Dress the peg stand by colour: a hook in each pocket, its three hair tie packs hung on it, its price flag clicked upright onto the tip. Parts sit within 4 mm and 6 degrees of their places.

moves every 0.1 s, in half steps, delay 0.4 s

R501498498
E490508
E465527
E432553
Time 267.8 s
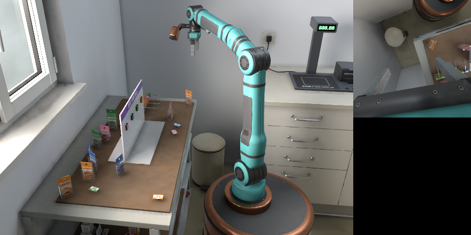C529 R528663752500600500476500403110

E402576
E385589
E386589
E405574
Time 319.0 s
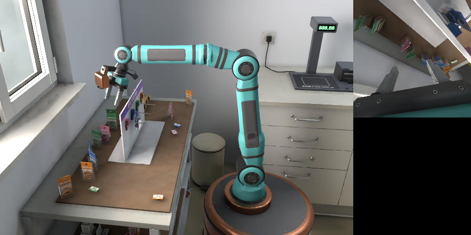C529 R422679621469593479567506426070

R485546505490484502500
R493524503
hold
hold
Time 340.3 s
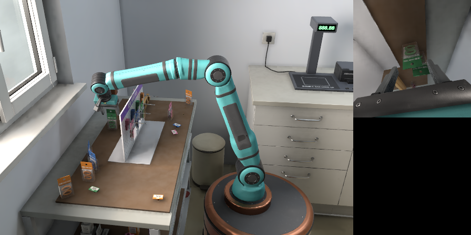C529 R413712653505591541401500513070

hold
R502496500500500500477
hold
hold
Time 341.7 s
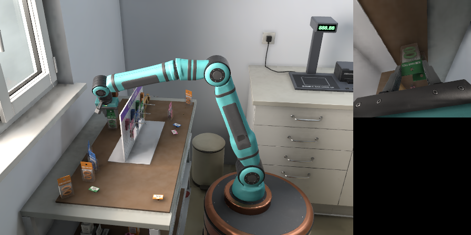C529 R414715656505591541401500513049

R554372500535430473500
R556378506543430467500
R557382510547434466500
R561384508552438461500
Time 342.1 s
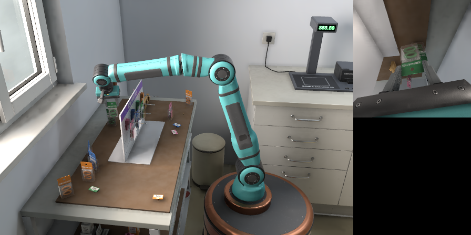C529 R417697655503588547400505496049

R562388508554440458500
R572394503554444452500
R580404497548450448500
R601426486533458442500
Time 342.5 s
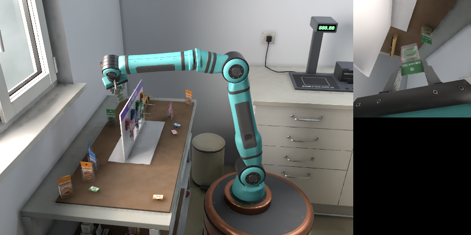C529 R426676655494576565412528460049

R619456476514466441500
R633498467488474445500
R640536460464480452500
R631568453445484463500
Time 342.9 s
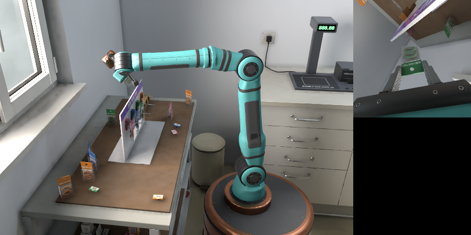C529 R436660656487557581437558449049

R619590448432486475500
R600606444424486492500
R581614441422486507500
R553612442423486525500
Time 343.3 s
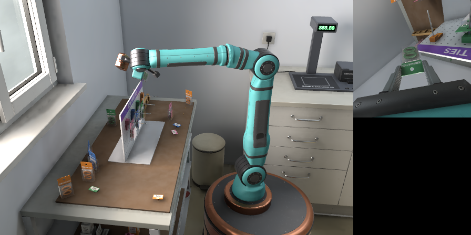C529 R458655651490559580474576440049

R528604445429488539500
R508584455439494542500
R495564464451498541500
R489542475466500533500
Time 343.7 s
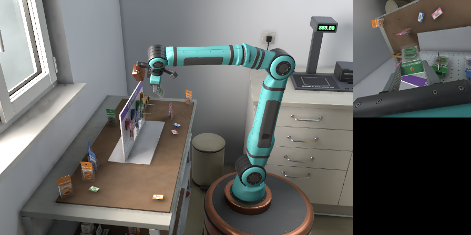C529 R475669643492583554487553416049

R488526484477502525500
R493512491486502516500
hold
hold
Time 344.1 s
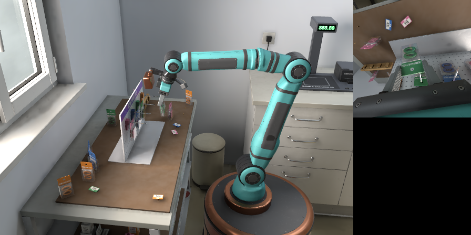C529 R480688634469594515487512402049

hold
hold
hold
R502500500
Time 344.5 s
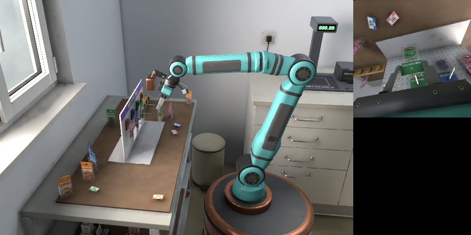C529 R478691632458591506486500401049

R502500498
hold
hold
R502498500
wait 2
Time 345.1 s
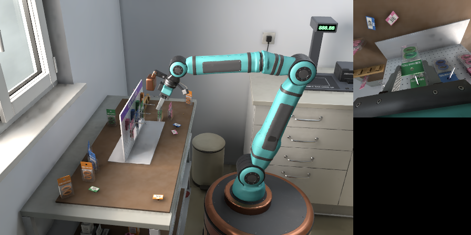C529 R478692632458591506485500401049

R490498501
R478496503502500500500
R468496505
R466496505
R462496506
R456494507
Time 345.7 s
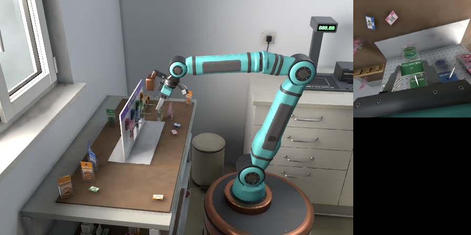C529 R477692632458591506485500401049

R453496507
R453496507
R460498506
R470500504
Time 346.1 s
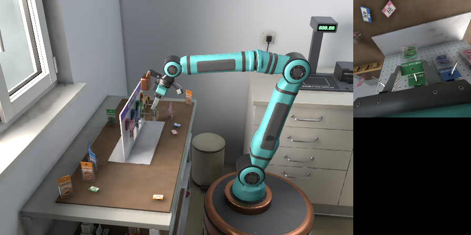C529 R471691633458591506485500401049

R484500502
R494500501
R500498500
hold
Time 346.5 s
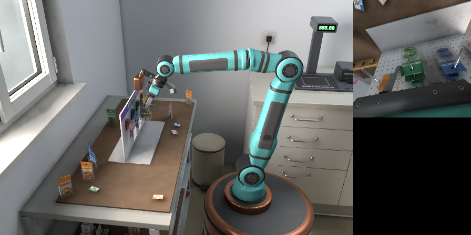C529 R463691634459591506485500401049

hold
R502498500500500500521
hold
hold
hold
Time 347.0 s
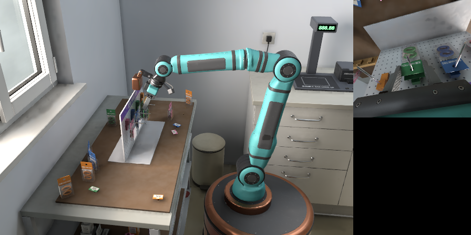C529 R461692634458591507485500401049

hold
hold
R508484499
R516466498
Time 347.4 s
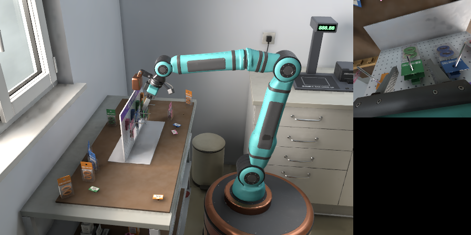C529 R461692634458591507485500401070

R531444501
R544434510502498500500
R561442539506496499500
R575460570510496497500
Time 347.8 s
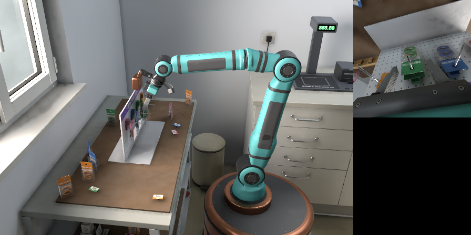C529 R461691634459591507485500401070

R586494597511496492500
R591526611509498491500
R587558616503500492500
R578576615500504496500
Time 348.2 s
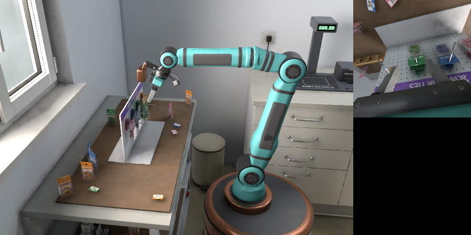C529 R469681637459591508487502401070

R566586613496510500500
R554588610495514505500
R544578597495516507500
R533566582495516507500
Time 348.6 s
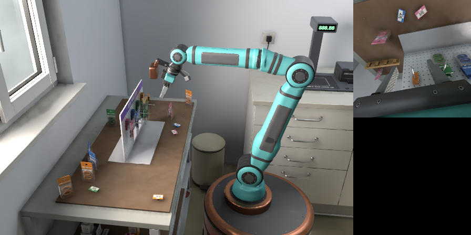C529 R484686656462592510488506401070

R523548561497512505500
R517534543499510504500
R510518524
hold
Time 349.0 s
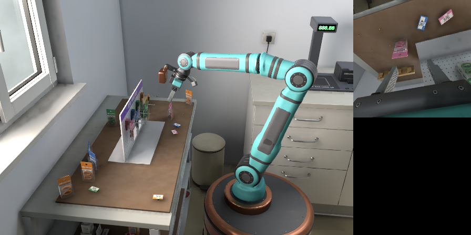C529 R491698672461592509482502402070

hold
hold
hold
R496512499
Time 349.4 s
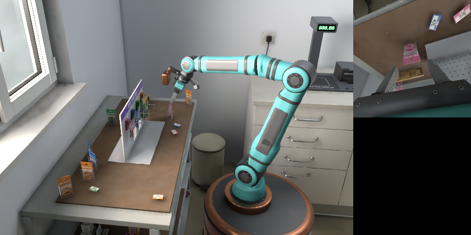C529 R495706681459591510476500403070

R488528501
R480546503500500498500
R479552505
R481548505
R486536503
